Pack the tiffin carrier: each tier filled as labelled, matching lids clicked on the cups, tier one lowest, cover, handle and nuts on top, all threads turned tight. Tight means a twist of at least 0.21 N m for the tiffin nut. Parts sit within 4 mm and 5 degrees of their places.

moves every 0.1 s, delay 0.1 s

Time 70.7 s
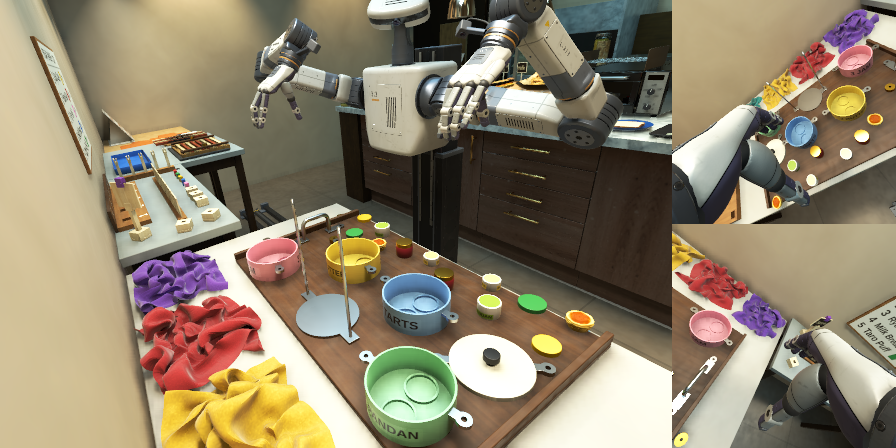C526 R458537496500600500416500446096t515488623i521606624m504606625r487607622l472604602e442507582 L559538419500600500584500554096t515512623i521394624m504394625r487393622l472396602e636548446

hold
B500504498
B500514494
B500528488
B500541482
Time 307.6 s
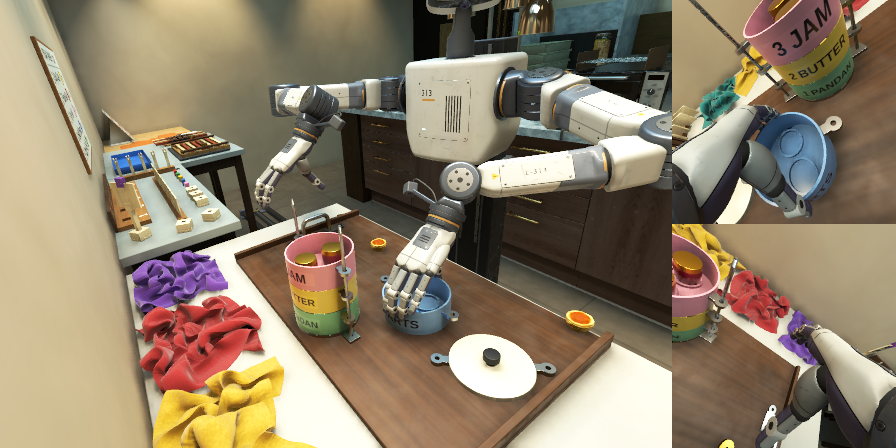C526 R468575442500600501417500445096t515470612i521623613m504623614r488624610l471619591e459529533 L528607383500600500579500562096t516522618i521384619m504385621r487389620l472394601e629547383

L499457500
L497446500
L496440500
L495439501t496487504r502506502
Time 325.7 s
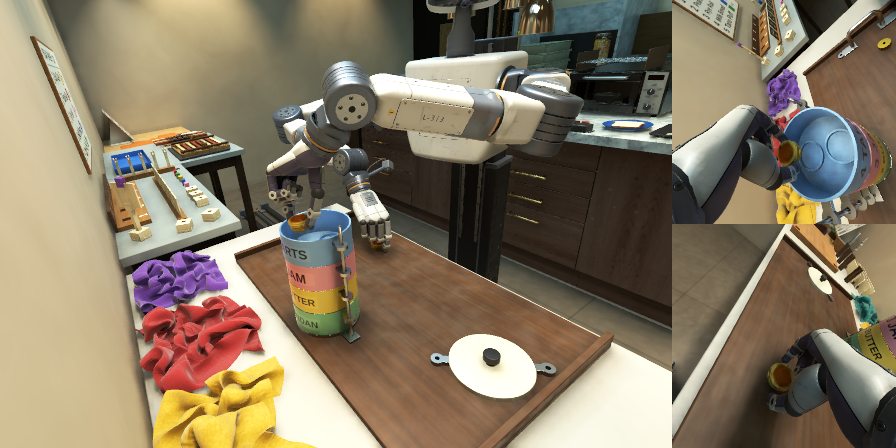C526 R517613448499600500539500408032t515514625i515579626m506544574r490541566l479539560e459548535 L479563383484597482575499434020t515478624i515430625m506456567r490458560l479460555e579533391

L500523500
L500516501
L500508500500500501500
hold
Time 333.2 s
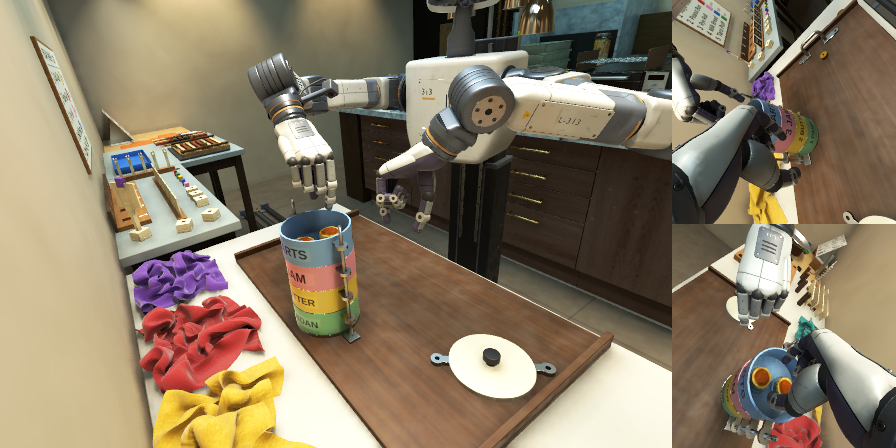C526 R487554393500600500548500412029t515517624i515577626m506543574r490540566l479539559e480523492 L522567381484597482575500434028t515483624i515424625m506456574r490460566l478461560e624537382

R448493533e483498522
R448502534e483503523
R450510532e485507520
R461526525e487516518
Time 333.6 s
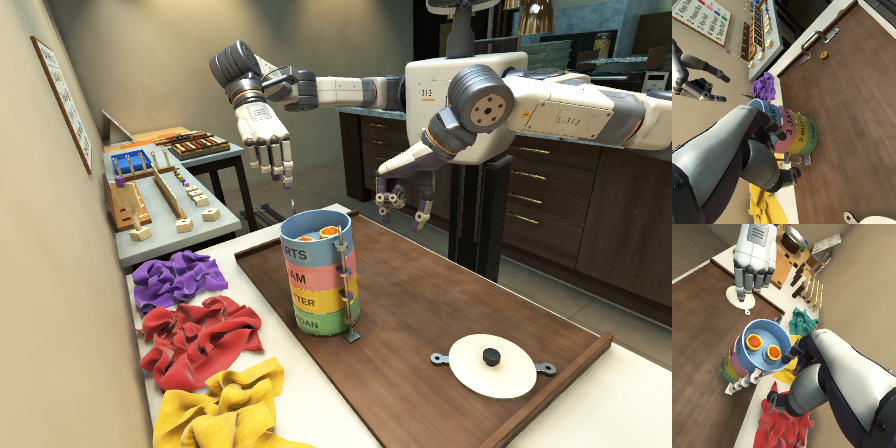C526 R467550405500600499547500412029t515517624i515577626m506543574r490540566l479539559e473521501 L522567381484597482575500434028t515483624i515424625m506456574r490460566l478461560e624537381

R473540517e488523514
R487543508e492523511
R495534503e495517507
R501518500
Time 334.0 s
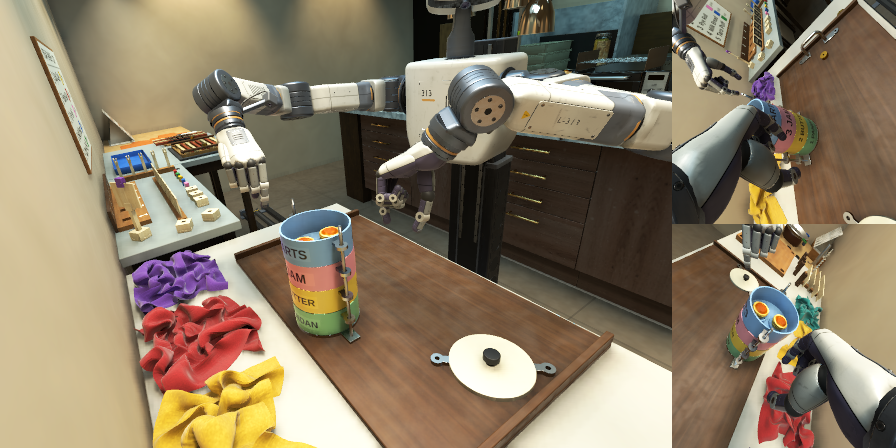C526 R455563412500600500547500412029t515517624i515577626m506543574r490540566l479539559e468529507 L522567381484597482575500434028t515483624i515424625m506456574r490460566l478461560e624538382

R501507500500500500500
hold
hold
hold
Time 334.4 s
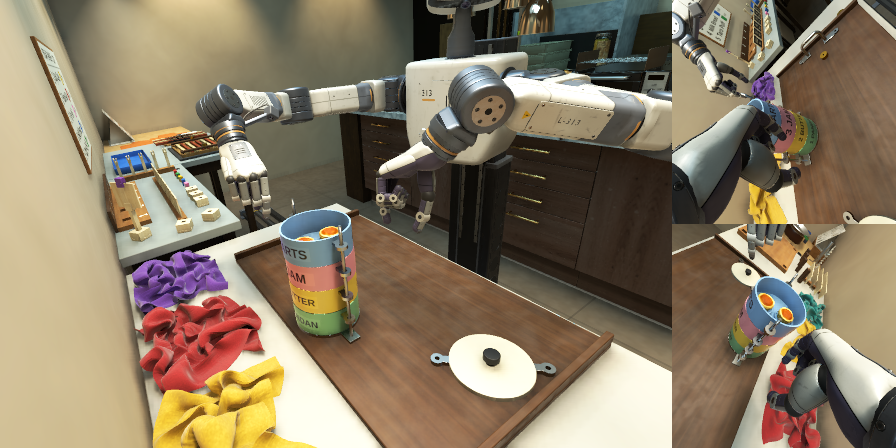C526 R455567412500600500548500412029t515517624i515577626m506543574r490540566l479539559e468531507 L522567381484597482575500434028t515483624i515424625m506456574r490460566l478461560e624538381

Rt500498501i500503500m500500501
Rt500486501i501516498m499503512r499499505l500500502
Rt498468497i503535492m498527535r498509529l501500516
Rt498456487i505543485m498565538r494543548l497521541
Rt499460482i506537484m499580522r497583535l492562539
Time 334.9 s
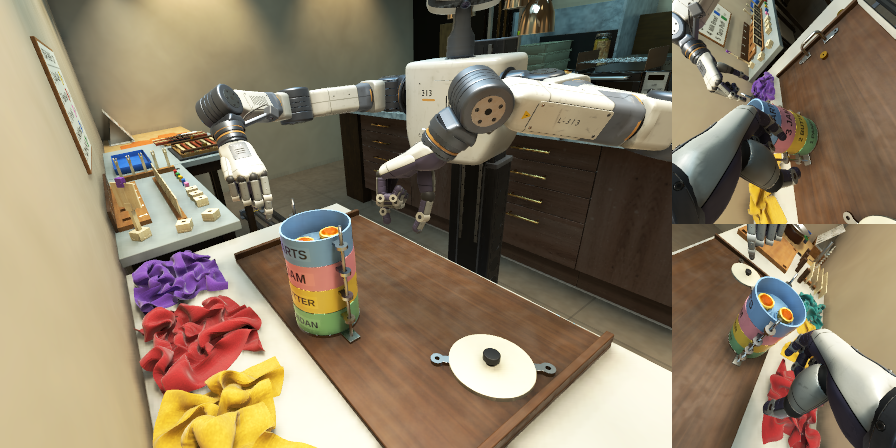C526 R455567412500600500548500412066t514497624i516601622m505554598r489541583l479538568e468531507 L522567381484597482575500434028t515483624i515424625m506456574r490460566l478461560e624538381

Rt500475484i504521488m500559502r499576514l489584509
Rt502490490m500528494r502548494
Rm500511495r502521490l499528483
Rl501509491
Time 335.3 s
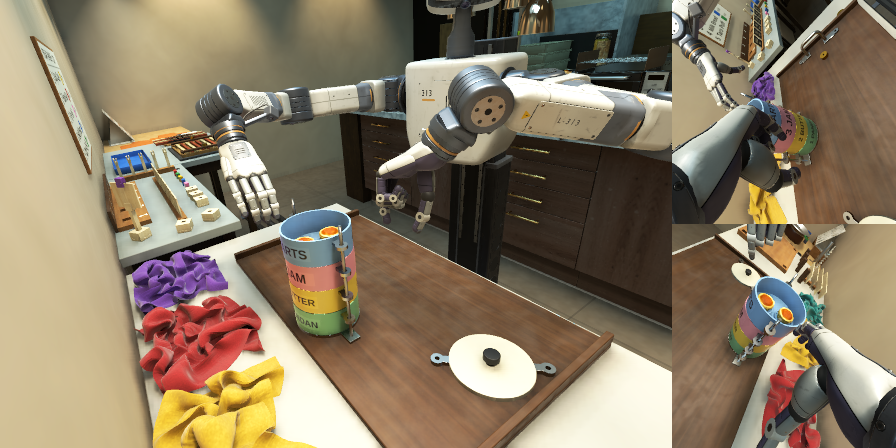C526 R455567412500600500548500412096t515464607i521629608m504625611r488623609l469620590e468531507 L522567381484597482575500434028t515483624i515424625m506456574r490460566l478461560e624538381

R500501502t500507507i500488510m500490509r500491508l503491508
R501502506t500512510m500488510r500489509l502493508
R501505513500499500500i500487510m500488510r500488509l502492508
R501507520t500509506i500486509m500487508r500488508l501490508
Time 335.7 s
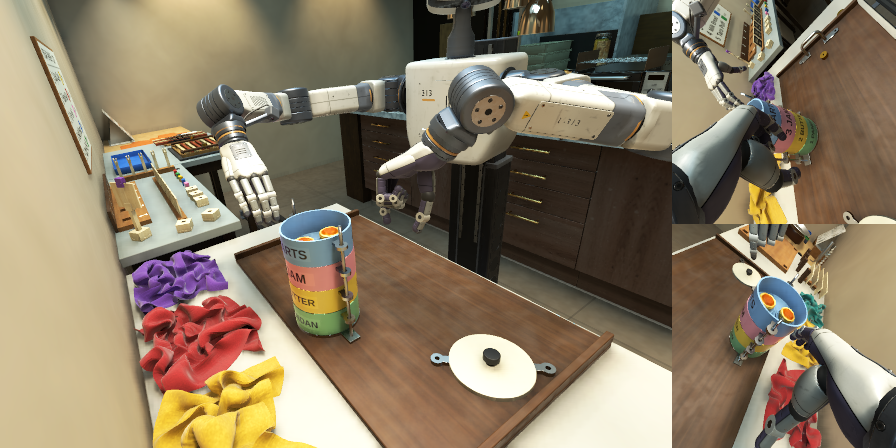C526 R455568413500600500548500412096t515472613i521620616m504619618r488619614l471615594e467532508 L522567381484597482575500434028t515483624i515424625m506456574r490460566l478461560e624538381

R501509525t500506504i500487508m500487507r500489507l500489508
R502510529500499500500i500485506m500487504r500489506l500489507
R503511531t500503502i500485503m500487502r500488502l500491506
R503511532500499499500t500504502m500488500r500488501l500494504
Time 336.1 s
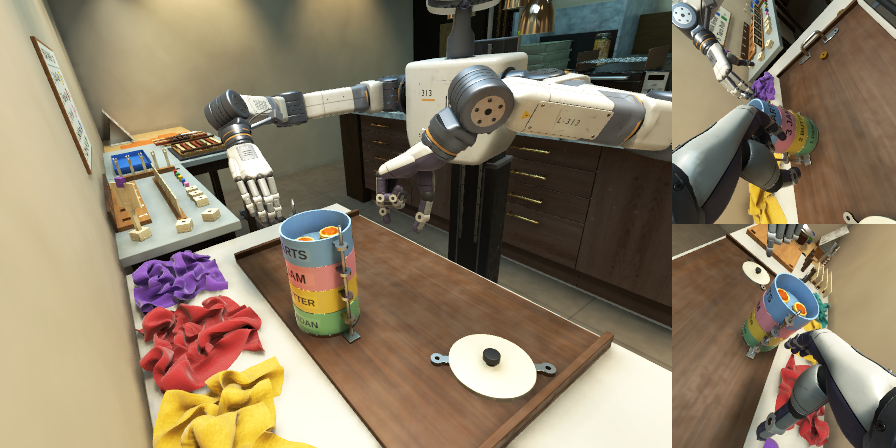C526 R456571423500600500549500413096t515480619i521603625m504604625r488607621l472603603e462534519 L522567381484597482575500434028t515483624i515424625m506456574r490460566l478461560e624538382

R504511532500499499500t500509504i500487500m500487500r500488500e491505534
R505511532t500512505i500488500m500488500r500488500l501496502 Le500499500
R506511532500499500500t500511504i500488500m500488500r500488500l501489504
R507511531500498500500t500510502i500487500m500488500r500488500l500489503
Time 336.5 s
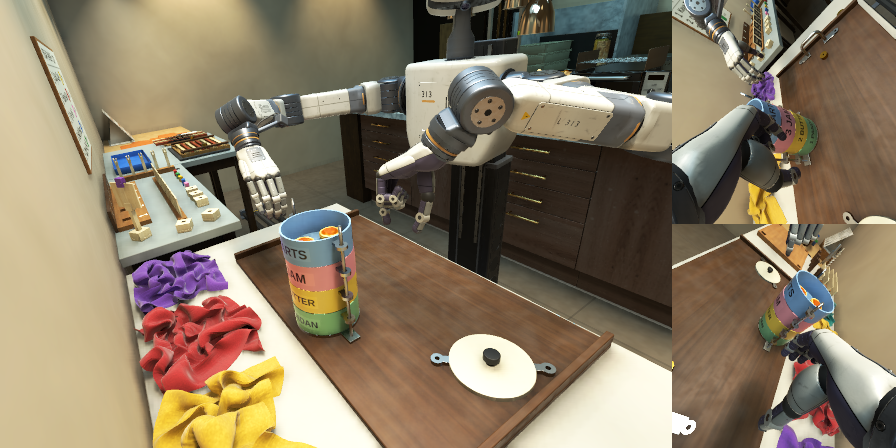C526 R457576436500600499550499413084t515489623i521587625m504589625r488591621l472597606e458537533 L522567381484597482575500434028t515483624i515424625m506456574r490460566l478461560e624538381

R508513531t500508500i500488500m500488500r500488500l500490502
R510512531t500511500i500488500m500488500r499488500l500487500
R511511530501499499500t500511500i500495500m500489500r499488500l500488500
R513511530t500512500i500495500m500495500r500495500l500488500
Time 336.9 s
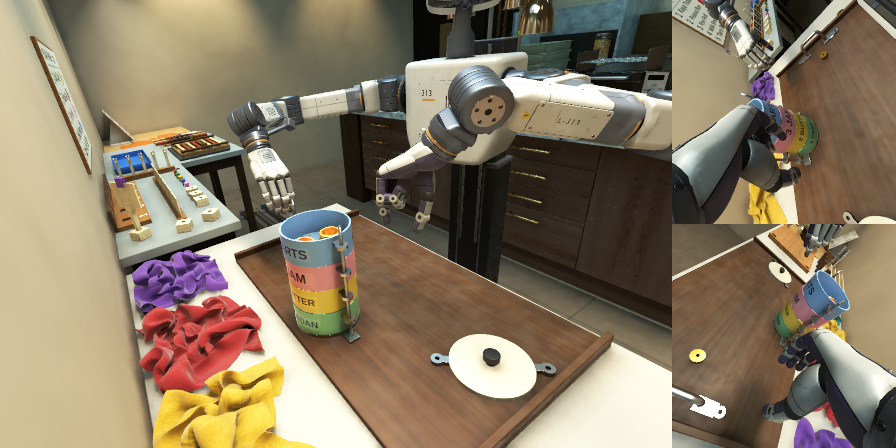C526 R460580448500600499551499414057t515501624i521573625m504574625r487576622l472581609e457539546 L522567381484597482575500434028t515483624i515424625m506456574r490460566l478461560e624537381

R514512529500499500500t500512500i500496500m500496500r500495500l500495500
R516512527500499500500t500512500r500497500l500496500
R517511526t500512500r500497500
R518511526t500505500
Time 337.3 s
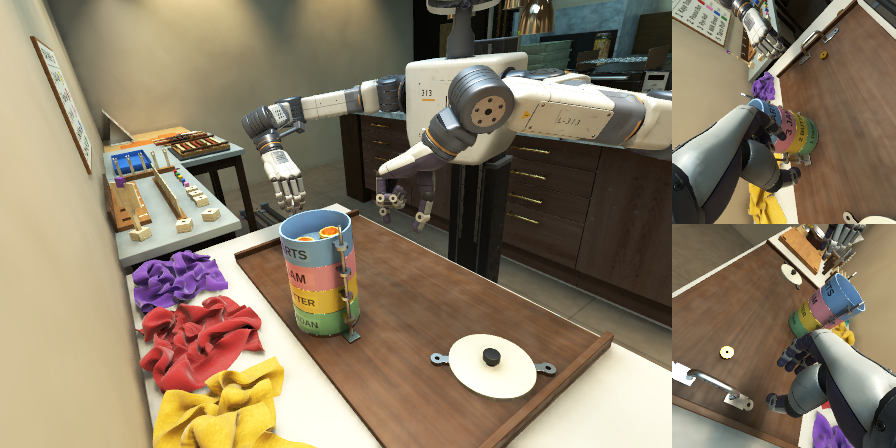C526 R465585459500600500552500415038t515515625i521568625m504569625r487570622l472572609e458541558 L522567381484597482575500434028t515483624i515424625m506456574r490460566l478461560e624537381

R519512526500498500500t500504499i500498499m500498499
R519512525t500505500i500501500m499500500
R517513523t500504500i500499500m500499500e506499522
R514514519t500505499i500499500
